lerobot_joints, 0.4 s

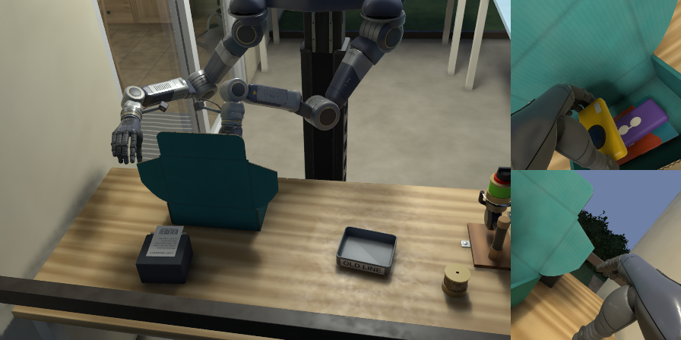R joints 83 44 -56 77 99 -54 -63, 552 -442 164, 60 23 -77, 72 27 64, 96, tips 15 -12 123, 21 106 124, 4 106 125, -12 107 122, -28 104 102. L joints -43 53 -12 62 -20 -92 52, 518 -170 132, 1 -1 -100, -100 -8 -1, 95, tips 15 10 123, 21 -100 126, 4 -100 125, -13 -100 122, -27 -95 107. Torso joints 551. Camera 1606 329 1030, -75 -28 -60, -29 95 -9
{"right_j1.pos": 83.2, "right_j2.pos": 44.1, "right_j3.pos": -56.0, "right_j4.pos": 77.5, "right_j5.pos": 99.3, "right_j6.pos": -53.8, "right_j7.pos": -63.0, "right_grip.pos": 100, "right_thumb_x.pos": 15.3, "right_thumb_y.pos": -12.3, "right_thumb_z.pos": 122.8, "right_index_x.pos": 20.6, "right_index_y.pos": 105.6, "right_index_z.pos": 124.2, "right_middle_x.pos": 3.7, "right_middle_y.pos": 106.2, "right_middle_z.pos": 125.1, "right_ring_x.pos": -12.1, "right_ring_y.pos": 106.7, "right_ring_z.pos": 122.0, "right_little_x.pos": -27.8, "right_little_y.pos": 104.2, "right_little_z.pos": 101.7, "left_j1.pos": -42.7, "left_j2.pos": 53.5, "left_j3.pos": -12.4, "left_j4.pos": 62.1, "left_j5.pos": -20.4, "left_j6.pos": -92.5, "left_j7.pos": 51.9, "left_grip.pos": 99, "left_thumb_x.pos": 15.1, "left_thumb_y.pos": 10.4, "left_thumb_z.pos": 123.3, "left_index_x.pos": 21.3, "left_index_y.pos": -99.7, "left_index_z.pos": 125.5, "left_middle_x.pos": 4.1, "left_middle_y.pos": -99.5, "left_middle_z.pos": 125.3, "left_ring_x.pos": -12.5, "left_ring_y.pos": -99.5, "left_ring_z.pos": 121.8, "left_little_x.pos": -27.4, "left_little_y.pos": -95.1, "left_little_z.pos": 107.0, "t1.pos": 551.1}

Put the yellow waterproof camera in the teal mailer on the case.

{"right_j1.pos": 83.2, "right_j2.pos": 44.1, "right_j3.pos": -56.0, "right_j4.pos": 77.5, "right_j5.pos": 99.3, "right_j6.pos": -53.9, "right_j7.pos": -63.0, "right_grip.pos": 100, "right_thumb_x.pos": 15.3, "right_thumb_y.pos": -11.9, "right_thumb_z.pos": 122.7, "right_index_x.pos": 20.6, "right_index_y.pos": 105.9, "right_index_z.pos": 124.1, "right_middle_x.pos": 3.7, "right_middle_y.pos": 106.3, "right_middle_z.pos": 124.5, "right_ring_x.pos": -12.1, "right_ring_y.pos": 106.6, "right_ring_z.pos": 122.0, "right_little_x.pos": -27.8, "right_little_y.pos": 104.2, "right_little_z.pos": 101.6, "left_j1.pos": -44.9, "left_j2.pos": 55.0, "left_j3.pos": -12.4, "left_j4.pos": 48.7, "left_j5.pos": -21.0, "left_j6.pos": -83.0, "left_j7.pos": 58.4, "left_grip.pos": 83, "left_thumb_x.pos": 15.1, "left_thumb_y.pos": -5.6, "left_thumb_z.pos": 126.3, "left_index_x.pos": 21.0, "left_index_y.pos": -90.0, "left_index_z.pos": 127.4, "left_middle_x.pos": 3.3, "left_middle_y.pos": -94.5, "left_middle_z.pos": 126.2, "left_ring_x.pos": -11.7, "left_ring_y.pos": -96.6, "left_ring_z.pos": 121.8, "left_little_x.pos": -27.3, "left_little_y.pos": -95.5, "left_little_z.pos": 106.8, "t1.pos": 551.2}
